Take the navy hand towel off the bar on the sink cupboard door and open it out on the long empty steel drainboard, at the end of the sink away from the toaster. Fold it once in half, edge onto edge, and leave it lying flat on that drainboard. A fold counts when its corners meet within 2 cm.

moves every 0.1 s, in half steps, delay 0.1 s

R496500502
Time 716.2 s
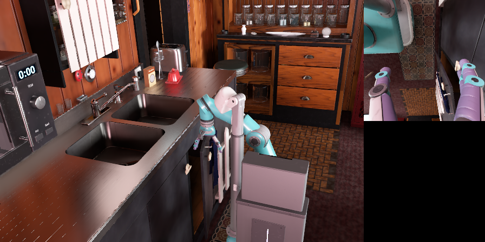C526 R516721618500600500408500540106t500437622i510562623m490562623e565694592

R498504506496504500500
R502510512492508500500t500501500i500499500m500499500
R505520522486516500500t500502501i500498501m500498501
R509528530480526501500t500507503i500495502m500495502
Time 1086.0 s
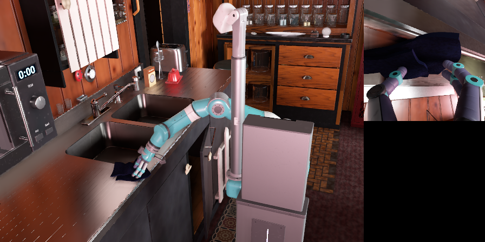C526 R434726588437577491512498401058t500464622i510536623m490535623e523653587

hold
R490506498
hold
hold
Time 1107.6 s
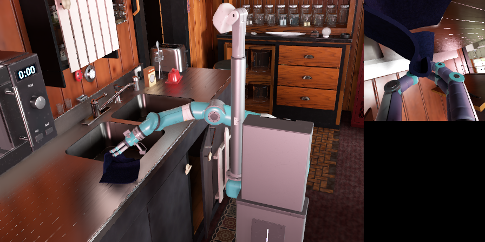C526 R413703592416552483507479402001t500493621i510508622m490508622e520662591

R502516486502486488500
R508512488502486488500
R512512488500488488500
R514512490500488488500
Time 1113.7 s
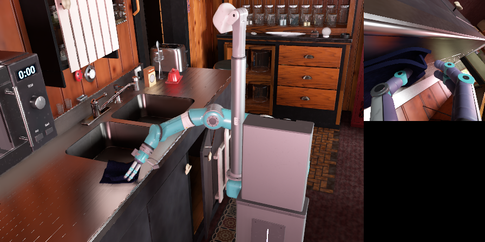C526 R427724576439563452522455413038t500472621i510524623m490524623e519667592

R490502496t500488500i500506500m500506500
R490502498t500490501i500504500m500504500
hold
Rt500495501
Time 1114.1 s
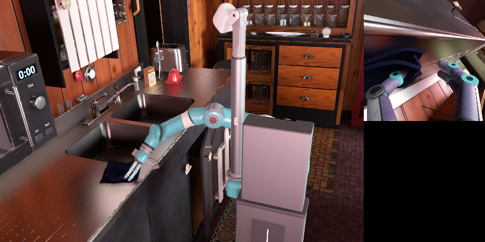C526 R427723575439563452522455413049t500465622i510529623m490529623e519666592

R488506502t500496501
Rt500497501
Rt500498501
Rt500499501
Rt500496501i500503500m500503500
R486504500494504496500
R486502500492506496500t500493500i500506500m500506500
R486502498490506494500t500493500
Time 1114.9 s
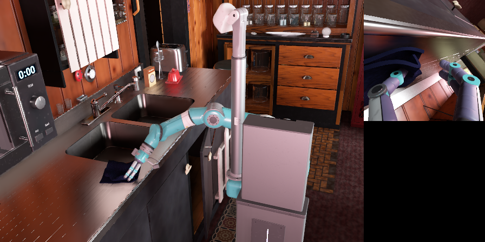C526 R427722575438563452519453414053t500465622i510532623m490532623e519666592

R486500496488508494500t500491500i500505500m500505500
R486500496488508494500t500490500i500505500m500505500
R486500496490508496500t500490500i500505500m500505500
R486500498490506496500t500490499i500506500m500506500
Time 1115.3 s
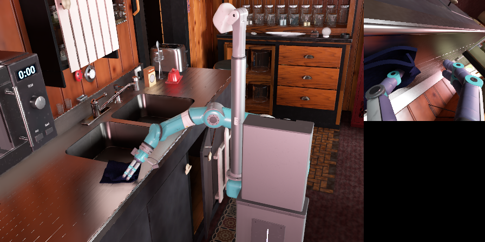C526 R427721574438561452513447416065t500458623i510538623m490538623e519665591

R488498498490506496500t500491499i500504500m500504500
R486486502492504496500
R486472512
R483472538t500497500
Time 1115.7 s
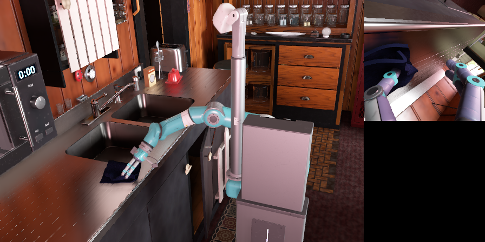C526 R426717574438561451509443418076t500451622i510541623m490541623e519664591

R480482560t500504500
R478500565t500506500
R476516557t500506500
R479528535
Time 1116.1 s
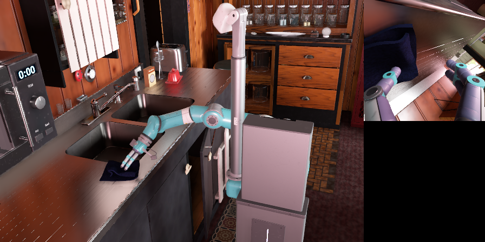C526 R425716585438561451509443418072t500455622i510541623m490541623e519672598

R482534514
R484524506
R484510504500502500500
hold
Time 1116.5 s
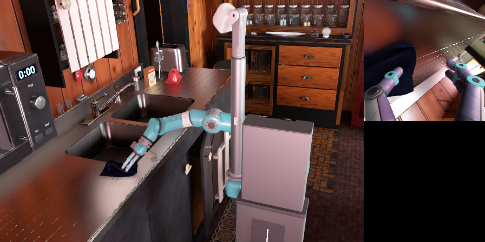C526 R424720587437561451509443418069t500458622i510541623m490541623e519675598

R484506504
hold
Rt500499501
R484504504
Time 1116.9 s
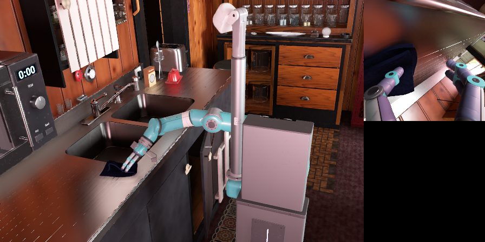C526 R425720587437561452508443418069t500458623i510541623m490541623e519675598

hold
hold
Rt500498500
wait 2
R484506504
R482508502t500497499
R482510498
R480510491
R478508483498498500500
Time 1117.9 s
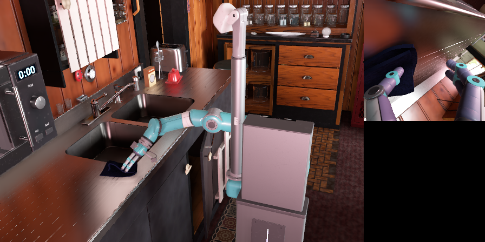C526 R424721586437561452508444418069t500458622i510541623m490541623e519675598

R479508475
R477508471
R475508469
R475508469t500497501
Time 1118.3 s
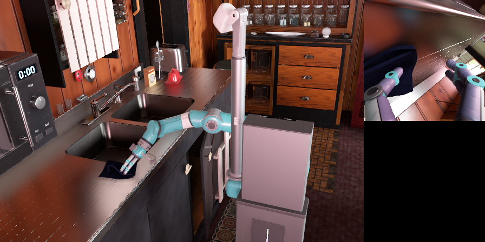C526 R423721581437561452509444418070t500458622i510541623m490541623e518675595

R475508467
R475508467
R475510465
R475510465t500498500
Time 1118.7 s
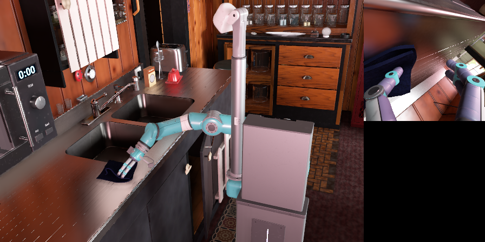C526 R421720575437561452509444418070t500457622i510541623m490541623e517675591

R475510469
R477510473
R479510479t500498500
R480510487
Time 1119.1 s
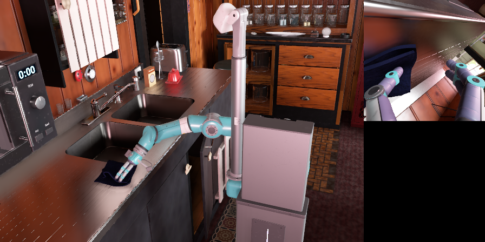C526 R420721569437560452509444418070t500457622i510541623m490541623e516676588

hold
hold
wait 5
R482488502
R482470510498500500500
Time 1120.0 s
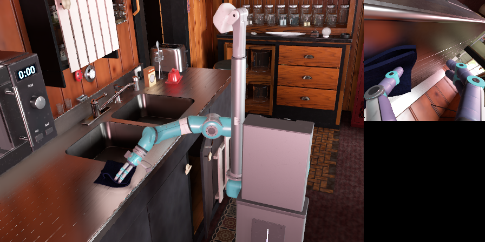C526 R420720568437561452509444418070t500457622i510541623m490541623e516676588

R483464548500504504500
R486472586500510508500t500501500
R485496598502510510500
R484520586504510508500
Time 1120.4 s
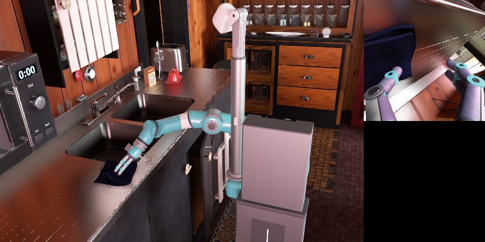C526 R420714579432558455507444417071t500456622i510541623m490541623e518671594

R483540554t500501500
R485542526
R484528510
R484512504
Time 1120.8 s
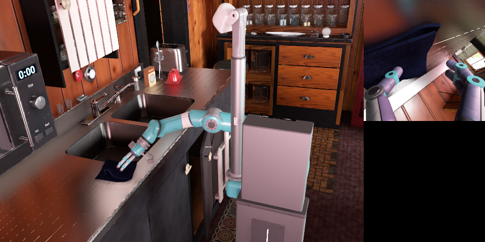C526 R420721588429557458506446416069t500458622i510541623m490541623e518675597

R484508502500500500500
hold
hold
Rt500498500
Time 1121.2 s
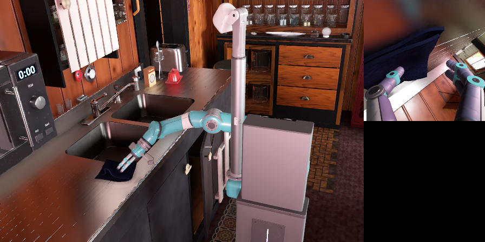C526 R420721589429557459506446416068t500459622i510541623m490541623e518675597

Rt500497500
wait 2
Rt500496499
R484508498
R488508492
R490508486t500496500
R493508478
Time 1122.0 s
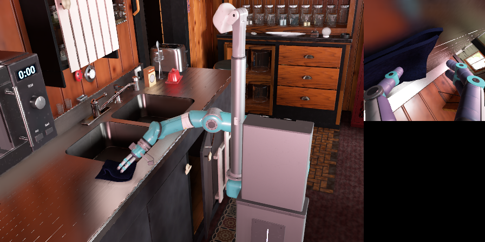C526 R420721587429557459506447416070t500457622i510541623m490541623e518673596

R495508474
R497508474
R497508472
R497508472
